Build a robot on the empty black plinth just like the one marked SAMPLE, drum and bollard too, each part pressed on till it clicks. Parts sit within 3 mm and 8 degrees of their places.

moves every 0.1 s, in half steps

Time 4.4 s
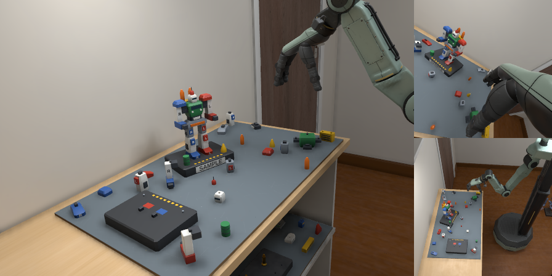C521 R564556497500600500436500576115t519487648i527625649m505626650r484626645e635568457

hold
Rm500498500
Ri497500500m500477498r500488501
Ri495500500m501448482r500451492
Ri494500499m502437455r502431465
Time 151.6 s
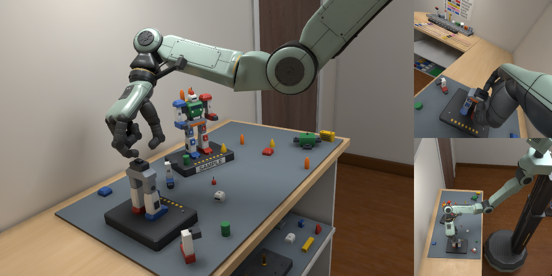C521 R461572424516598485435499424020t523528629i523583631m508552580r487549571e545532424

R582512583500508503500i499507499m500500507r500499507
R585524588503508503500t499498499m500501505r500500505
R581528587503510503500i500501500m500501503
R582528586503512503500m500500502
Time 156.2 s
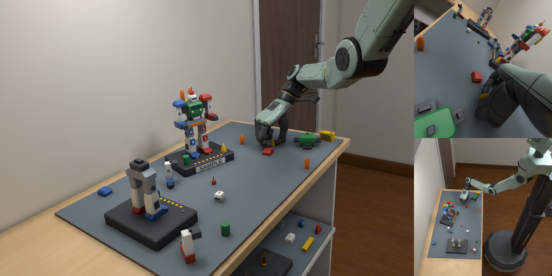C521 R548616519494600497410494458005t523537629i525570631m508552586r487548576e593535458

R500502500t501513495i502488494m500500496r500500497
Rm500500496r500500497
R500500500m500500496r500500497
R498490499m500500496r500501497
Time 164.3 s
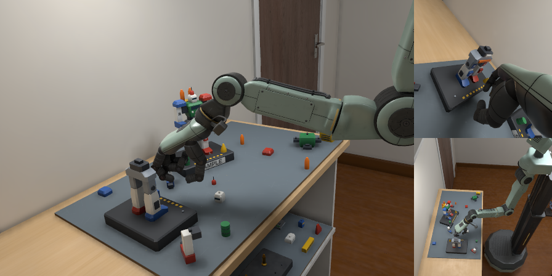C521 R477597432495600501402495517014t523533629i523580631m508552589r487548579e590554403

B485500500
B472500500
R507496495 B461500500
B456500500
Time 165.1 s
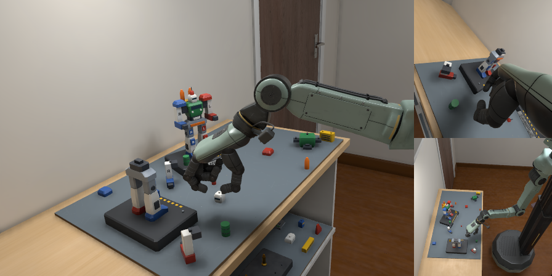C521 R498597416495600501402494517014t523533629i523580631m508552589r487548579e611555386

hold
hold
hold
hold
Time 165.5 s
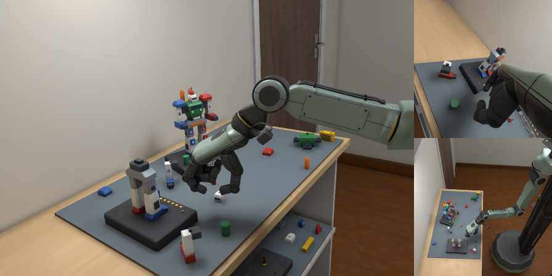C521 R497598416495600501402495517014t523533629i523580631m508552589r487548579e611554387

hold
hold
hold
R500492497t500497500i500503500
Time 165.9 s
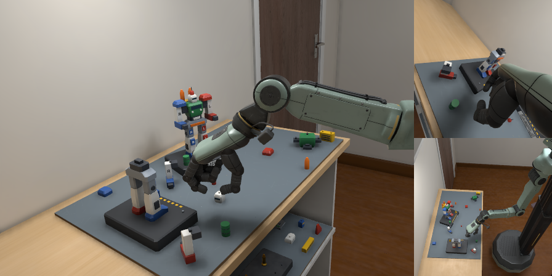C521 R497598416495600501402495517014t523533629i523580631m508552589r487548579e611554387

R505486488500498500500t499493501i499506500
R512502468500494500500t499491501i499509500
R515522452500492500500t499493501
R515536452500492500500t500496499
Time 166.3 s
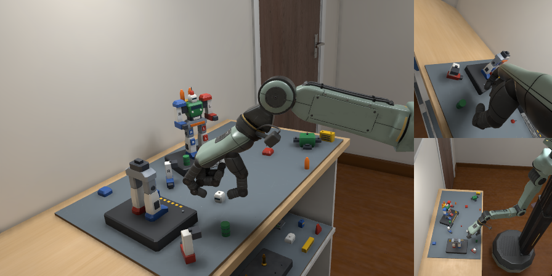C521 R499598410495600501401495513027t522524630i522589631m508552589r487548579e614555385

R514542459500492500500
R509538474499494502500
R506530487
R501516496
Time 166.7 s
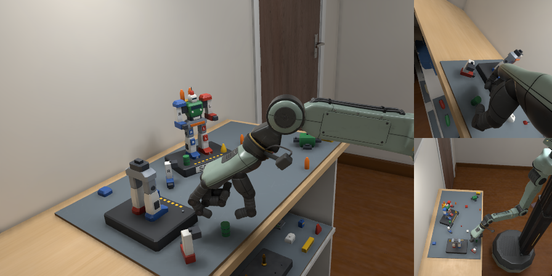C521 R501607404495600500401495509029t522523628i522590631m508552589r487548579e618555383

R498508499
hold
hold
hold
hold
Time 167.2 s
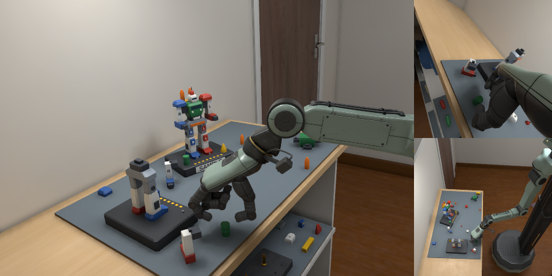C521 R501608403494600500401494509029t522523628i522590631m508552589r487548579e618555383

hold
R503508500503498500500t500503501i500497500
R504518498t500505501i500496500
R504524498t500504500i500495500
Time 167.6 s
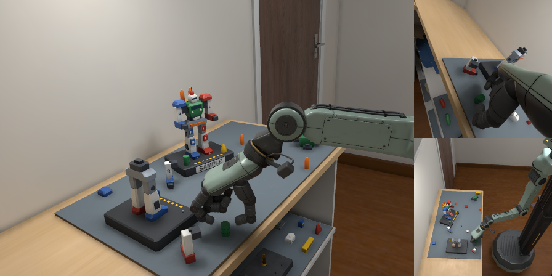C521 R502610403495600501400494508024t522526629i522586631m508552589r487548579e618555383

R501524498i501495500
R500520500t500503500i501495500
R499512502t500503500i500495500
Rt500503500i500495500
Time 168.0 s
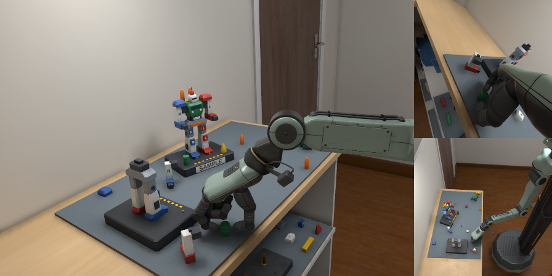C521 R501614403495600501400494508018t522529629i523581631m508552589r487548579e618555383

Rt500503500i500495500
Rt500503500i501495500
Rt500503500i501495500
Rt500504500i501495500
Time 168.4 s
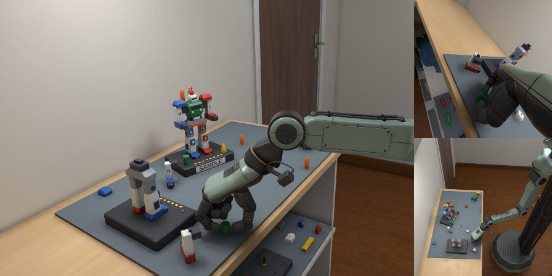C521 R501614403494600501400494508010t522534629i524573631m508552589r487548579e618555383

Rt500504500i500495500
Rt500504500i500495500
Rt500501499i500498499
R500502500t500505497i501494496m500500497r500500498
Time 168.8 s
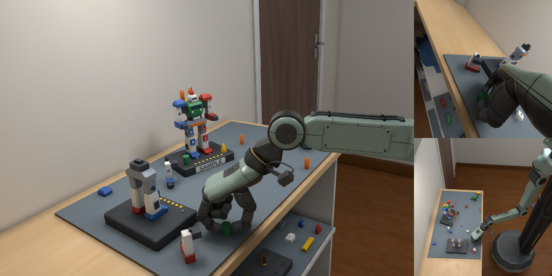C521 R501614403494600501400494508007t522536629i524571632m508552589r487548579e618555383

R500504500t501510495i502490494m500500496r500500496
Rt501511495i502490494m500500496
Rt501511496i502488495m500500496r500500496
Rm500500496r500500497
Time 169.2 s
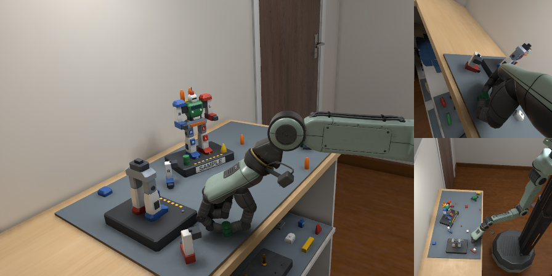C521 R501614403494600501400494508005t522537628i524570630m508552584r487548575e618555383

Rm500500496r500500497
R500500500m500500496r500501497
R500490500
R495478503500504500500m500500497r500501497
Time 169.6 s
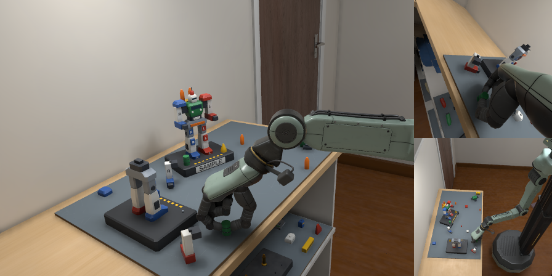C521 R501613403494600501401494509005t522537629i524570631m508552579r487549571e618555383

R473462516500512500500
R448452530500522500500t502511495m500501498r500501498
R432454540502530501500
R427466543503534500500m500501499r500502499
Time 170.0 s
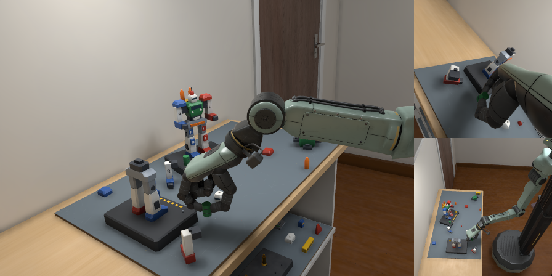C521 R490603410494600503404494527005t522537629i524570631m508553576r487551568e609554385

R431478541503530500500
R439488535502524501500
R459506523502514501500
R478518513
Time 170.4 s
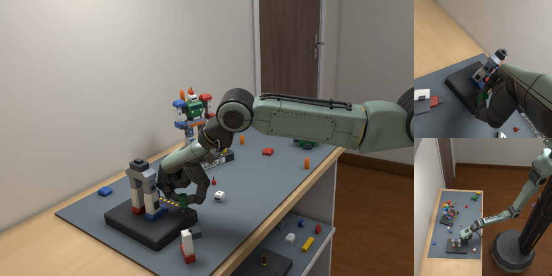C521 R478603417495600504409494541006t522537629i524570631m508554576r487552568e595551388

R492518506
R499510502500500500500
hold
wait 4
R500502503
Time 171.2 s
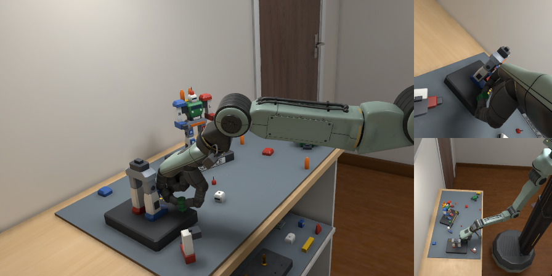C521 R477604417495600504409494541006t522537629i524570631m508554576r487552568e594551388

R500504503
R499506502
R500506500
R500506500
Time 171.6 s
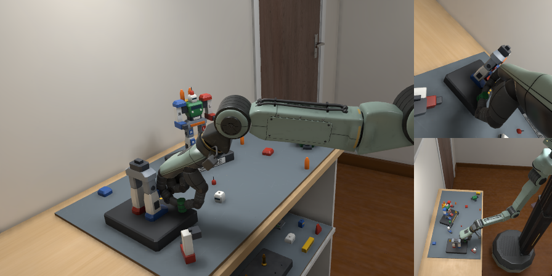C521 R477605418495600504409494541006t522537629i524570631m508554576r487552568e594550388

R500506500
R500508500
R500508500
hold
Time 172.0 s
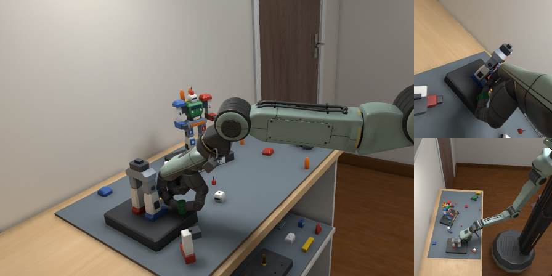C521 R477607418495600504409494541006t522537628i524570631m508554576r487552568e594550388

hold
R500512500t502512495i503487492
R500520500t502513495i503486492
R500524500
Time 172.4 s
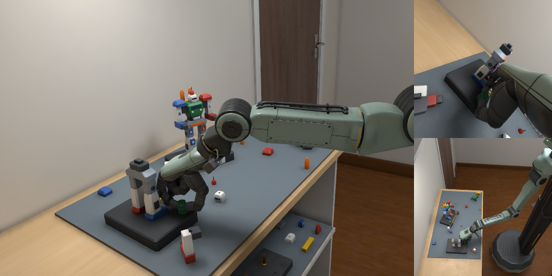C521 R477607418494600504409493541006t522537628i525570630m508554576r487552568e594550388

R500528500t501513495
hold
hold
R500516500
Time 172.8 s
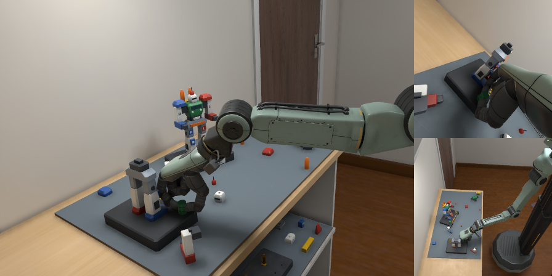C521 R477607418494600504409493541006t522537628i525570630m508554576r487552568e594550388

R500506500
R500500500
R500496500
R500496500
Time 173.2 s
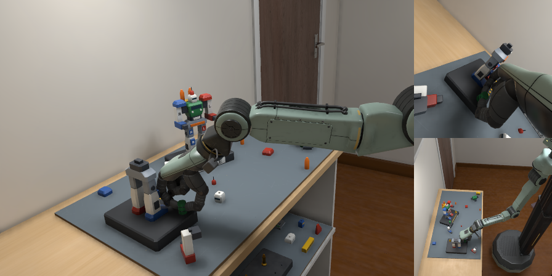C521 R477607418495600504409494541005t522537629i525570631m508554576r487552568e594551388

R500496500
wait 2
R500496500t501510495i501490494
Rt500504498i500496498
R500494500t500499500i501500500
R500492500i501501500
R500486500t500499499
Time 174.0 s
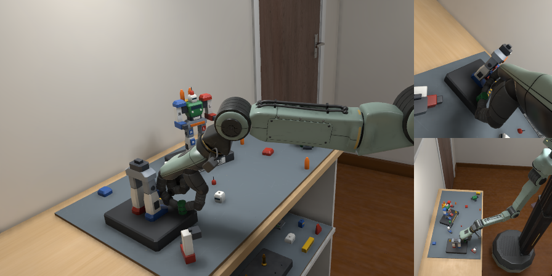C521 R477606418495600504409494541008t522535629i525571632m508554576r487552568e594551388

R503478503t500499499i500501499
R520462514t500497499i499503499
R538448530498500496500t501494500i499508500m500499504r500498503
R555458547497500495500t500496500i498508500m500499508r500499506
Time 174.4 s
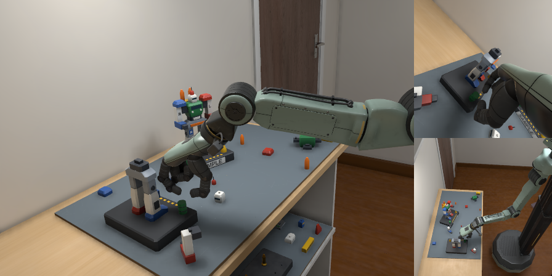C521 R481598421496600504409494541013t522532628i524575631m508553577r487551569e596551389

R567476560495500493500t500499500m500498509r500499506
R569492558495500493500t500502500m500500507r500499506
R559500551497498495500m500500505r500498505
R544512535r500498504
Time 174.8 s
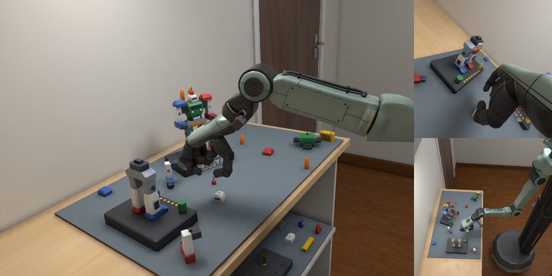C521 R496595433499600501408499540016t522532628i523581631m508552587r487549577e603553391

R526518522r500499503
R512514510m500501501
R505508504
hold
